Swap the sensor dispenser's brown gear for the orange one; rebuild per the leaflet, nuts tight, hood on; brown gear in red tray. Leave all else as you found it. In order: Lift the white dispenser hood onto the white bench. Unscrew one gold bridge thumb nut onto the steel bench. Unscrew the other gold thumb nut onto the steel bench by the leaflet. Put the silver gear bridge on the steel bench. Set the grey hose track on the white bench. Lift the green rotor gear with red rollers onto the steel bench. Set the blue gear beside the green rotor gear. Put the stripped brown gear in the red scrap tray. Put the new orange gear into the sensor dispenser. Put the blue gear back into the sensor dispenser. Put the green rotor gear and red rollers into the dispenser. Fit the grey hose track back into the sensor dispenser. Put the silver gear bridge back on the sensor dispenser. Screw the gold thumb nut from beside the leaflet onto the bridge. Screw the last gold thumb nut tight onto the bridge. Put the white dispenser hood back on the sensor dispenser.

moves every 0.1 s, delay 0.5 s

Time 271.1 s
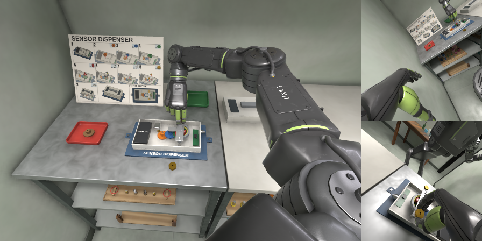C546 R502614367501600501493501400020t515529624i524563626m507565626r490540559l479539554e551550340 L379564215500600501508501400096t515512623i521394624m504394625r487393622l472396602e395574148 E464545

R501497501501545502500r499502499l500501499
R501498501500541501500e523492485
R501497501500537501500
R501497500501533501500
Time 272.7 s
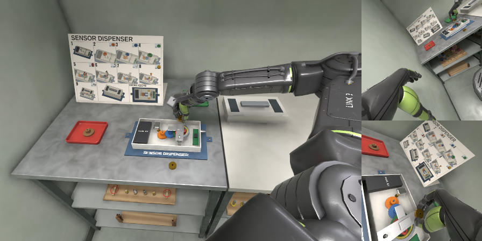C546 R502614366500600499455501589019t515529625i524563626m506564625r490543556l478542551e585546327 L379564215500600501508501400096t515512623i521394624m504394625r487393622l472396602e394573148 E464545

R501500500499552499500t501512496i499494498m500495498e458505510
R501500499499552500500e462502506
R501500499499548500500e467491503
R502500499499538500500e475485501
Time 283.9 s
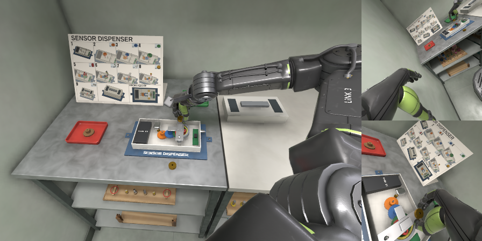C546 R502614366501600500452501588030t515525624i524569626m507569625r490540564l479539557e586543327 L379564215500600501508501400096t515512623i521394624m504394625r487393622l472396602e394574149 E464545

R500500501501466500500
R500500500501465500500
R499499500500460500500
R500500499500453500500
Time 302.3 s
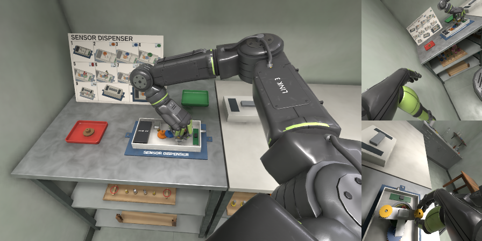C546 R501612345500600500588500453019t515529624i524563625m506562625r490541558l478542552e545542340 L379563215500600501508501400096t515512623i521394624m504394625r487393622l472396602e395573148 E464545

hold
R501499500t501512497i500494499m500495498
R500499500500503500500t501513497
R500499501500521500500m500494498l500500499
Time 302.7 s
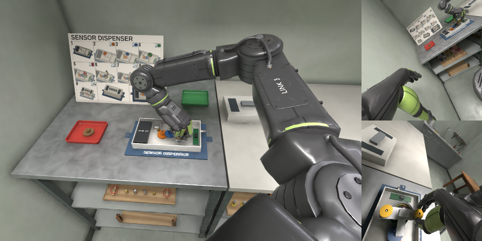C546 R501613345500600500588500453019t515529624i524563625m506562626r490542557l478542552e545543340 L379563215500600501508501400096t515512623i521394624m504394625r487393622l472396602e395573148 E464545

R501499501500541501500t501513496r499501499e512504500
R501499501499550501500i498493498
R501499501499552501500
R501499500500552501500e531504496
R501499501500552501500
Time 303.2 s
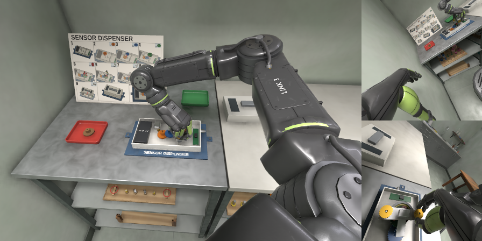C546 R501613345500600500586500448018t515529624i525563626m507562626r490542557l478542552e545543340 L379563215500600501508501400096t515512623i521394624m504394625r487393622l472396602e395573149 E464545

R501498501500551501500e540500490
R501498501500552501500
R501498501500552501500t503512497
R501498501500552502500e544499480
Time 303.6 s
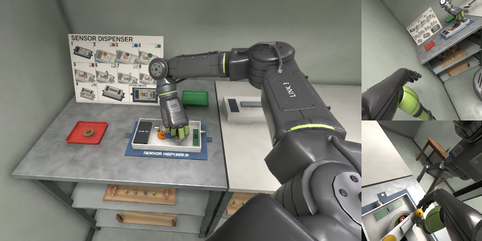C546 R501613345500600500538500407018t514530624i524563626m507563626r489543556l478542551e552546340 L379564215500600501508501400096t515512623i521394624m504394625r487393622l472396602e395574148 E464545

R501498501500552502500
R501498501500550501500
R501498500500546501500
R501498500500541501500
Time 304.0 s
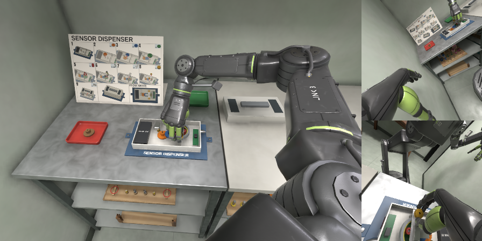C546 R501614345501600500453501412018t514530624i524563626m507563626r489543556l478542551e569547336 L379564215500600501508501400096t515512623i521394624m504394625r487393622l472396602e395574148 E464545

R501498500500538501500
R501498500500536501500
R500498499500534501500
R500498499500534500500
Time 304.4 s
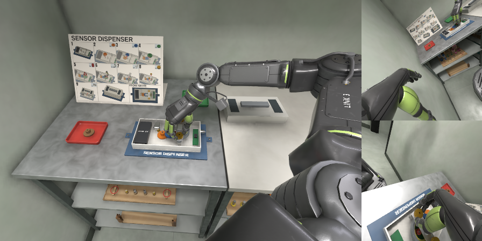C546 R501614345501600500405501468018t515530624i524564626m507563626r489543556l478542551e586547327 L379564215500600501508501400096t515512623i521394624m504394625r487393622l472396602e395574149 E464545

R500498499500535500500
R500499499500535500500
R499499500499538500500
R499499500499543500500e474495520
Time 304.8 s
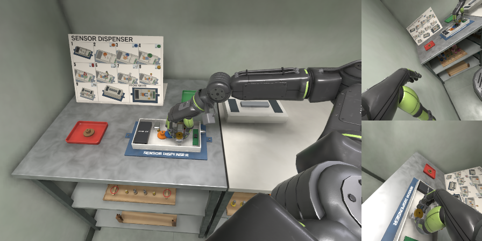C546 R501614345501600500402501518018t515530624i524564626m507563626r489543556l478542551e594548321 L379564215500600501508501400096t515512623i521394624m504394625r487393622l472396602e395574148 E464545

R500499500500546500500
R499499500500549500500e454495527
R499500500499552500500
R500499500499552499500
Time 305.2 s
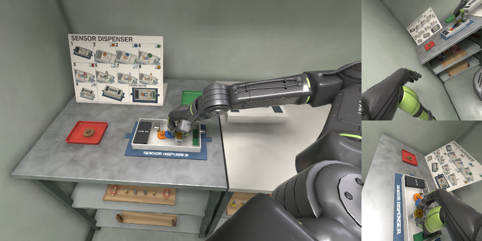C546 R501614345501600500424500565018t515530624i524563626m507563626r489543556l478542551e593549321 L379564215500600501508501400096t515512623i521394624m504394625r487393622l472396602e395574148 E464545

R500499500499552499500e446501518
R499500500499552499500t504513497i499494498m499493497e451502513
R499500500499549499500e459492509
R500499500499539499500e468485504
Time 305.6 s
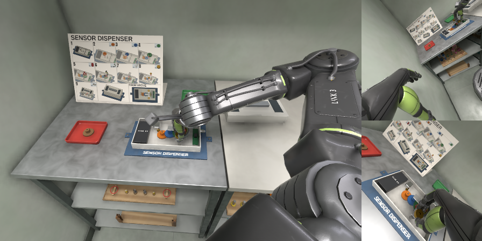C546 R500612345499600500491500600018t514529624i524562626m507562626r489543556l478542551e579546331 L379563215500600501508501400096t515512623i521394624m504394625r487393622l472396602e394572148 E464545

R500499500499527500500e480485502
R500499500499514500500
hold
hold
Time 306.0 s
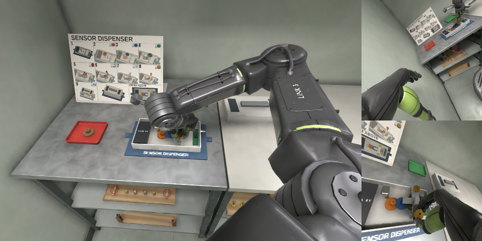C546 R501613345500600501563500578018t514529624i524562626m506562626r489543556l478542551e558547339 L379563215500600501508501400096t515512623i521394624m504394625r487393622l472396602e394573149 E464545

hold
R500499501499497500500t503508498i499496499m500496498
R500500501499491500500t501502500i500499500m500499500
R500500501500475500500t500498500i500502500m500501500
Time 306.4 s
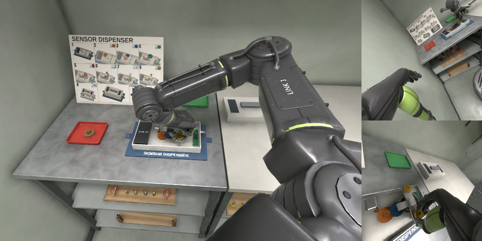C546 R501614345500600501585500553018t515529625i524562626m506562626r489543556l478542551e549544340 L379565215500600501508501400096t515512623i521394624m504394625r487393622l472396602e395574148 E464545

R500499501500458500500t500497500i500504500m500504500e523492495
R501499500500450500500t500495500i500506500m500507500r500500501l500500501
R502499499500448500500t500495500i500505500m500506500r500498503l501498503e544495489
R501499500500449500500t500499500i500505500m500503500r500499503l501499503
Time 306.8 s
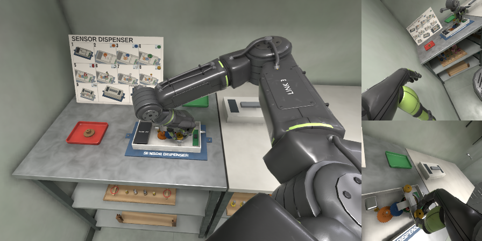C546 R501614345500600500583500555019t515529625i524563626m506562626r489543556l478542551e549544340 L379565215500600501508501400096t515512623i521394624m504394625r487393622l472396602e395574148 E464545

R501500500501449500500i500502500r500498506l501498505
R502500500501449500500m501500500r500500504l500500503
R502500500500450500500i500499500r500500503l500500503
R501500501500454501500m501502500r500500502
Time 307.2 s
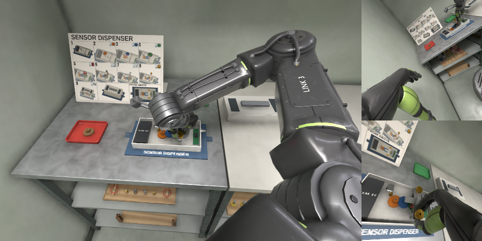C546 R501613346500600500545500589026t515525625i524566625m506567626r489543556l478542551e559540338 L379563215500600501508501400096t515512623i521394624m504394625r487393622l472396602e395573149 E464545

R501500501500458501500r500500502l500500502
R501499502500462501500
R500499502500466501500r500500501l501500501
R500499502500468501500m500499500r500499501
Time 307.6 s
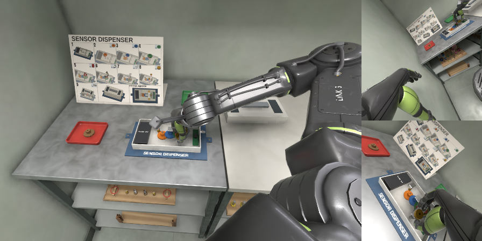C546 R500614345501600500461500592030t515524625i524570626m506568625r490541563l478540557e581543330 L379565215500600501508501400096t515512623i521394624m504394625r487393622l472396602e395574149 E464545

R500500502500469500500l501499501
R500500502501468500500
R500500501501466500500
R500499500500465500500
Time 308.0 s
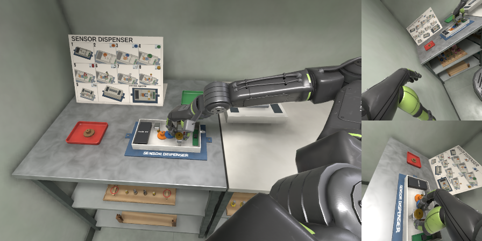C546 R500614345501600500415501552030t515524625i524569626m507570625r490541565l478540559e593546322 L379564215500600501508501400096t515512623i521394624m504394625r487393622l472396602e395574149 E464545

R500500500500460500500
R500500500501455500500
R499500499501451500500
R499500499500450500500e458496522
